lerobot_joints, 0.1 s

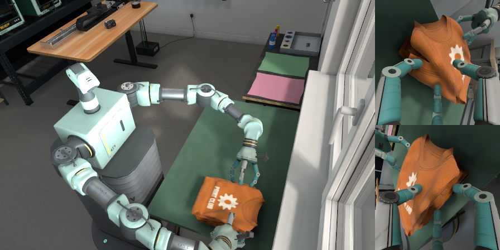R joints 83 20 -95 28 -65 96 -122, 663 -125 73, -4 77 -64, 3 -64 -77, 70, tips 0 -43 147, 37 22 147, -37 21 146. L joints 86 28 -98 54 -53 71 -100, 648 76 90, 4 -80 -60, 3 -60 80, 70, tips 0 43 147, 37 -21 147, -37 -21 147. Torso joints 250. Base. Camera 796 -624 1094, -35 64 -68, 91 40 -9
{"right_j1.pos": 83.1, "right_j2.pos": 20.2, "right_j3.pos": -94.5, "right_j4.pos": 28.2, "right_j5.pos": -65.2, "right_j6.pos": 95.9, "right_j7.pos": -122.4, "right_grip.pos": 49, "right_thumb_x.pos": 0.0, "right_thumb_y.pos": -42.7, "right_thumb_z.pos": 146.9, "right_index_x.pos": 37.4, "right_index_y.pos": 21.6, "right_index_z.pos": 146.7, "right_middle_x.pos": -37.3, "right_middle_y.pos": 21.4, "right_middle_z.pos": 146.4, "left_j1.pos": 85.7, "left_j2.pos": 27.8, "left_j3.pos": -98.1, "left_j4.pos": 54.5, "left_j5.pos": -53.5, "left_j6.pos": 70.6, "left_j7.pos": -100.2, "left_grip.pos": 49, "left_thumb_x.pos": 0.0, "left_thumb_y.pos": 43.0, "left_thumb_z.pos": 146.6, "left_index_x.pos": 37.0, "left_index_y.pos": -21.5, "left_index_z.pos": 146.6, "left_middle_x.pos": -37.4, "left_middle_y.pos": -21.2, "left_middle_z.pos": 146.6, "t1.pos": 249.8, "forward.pos": 0.0, "left.pos": 0.0, "turn_left.pos": 0.0}

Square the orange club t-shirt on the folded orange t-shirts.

{"right_j1.pos": 83.1, "right_j2.pos": 20.1, "right_j3.pos": -94.5, "right_j4.pos": 28.2, "right_j5.pos": -65.2, "right_j6.pos": 95.9, "right_j7.pos": -122.5, "right_grip.pos": 49, "right_thumb_x.pos": 0.0, "right_thumb_y.pos": -43.2, "right_thumb_z.pos": 147.0, "right_index_x.pos": 36.4, "right_index_y.pos": 20.6, "right_index_z.pos": 146.7, "right_middle_x.pos": -37.4, "right_middle_y.pos": 21.7, "right_middle_z.pos": 146.9, "left_j1.pos": 85.6, "left_j2.pos": 27.5, "left_j3.pos": -98.0, "left_j4.pos": 54.3, "left_j5.pos": -53.5, "left_j6.pos": 70.5, "left_j7.pos": -100.1, "left_grip.pos": 49, "left_thumb_x.pos": 0.0, "left_thumb_y.pos": 43.2, "left_thumb_z.pos": 146.6, "left_index_x.pos": 37.1, "left_index_y.pos": -21.8, "left_index_z.pos": 146.8, "left_middle_x.pos": -37.1, "left_middle_y.pos": -21.0, "left_middle_z.pos": 146.5, "t1.pos": 249.8, "forward.pos": 0.0, "left.pos": 0.0, "turn_left.pos": 0.0}
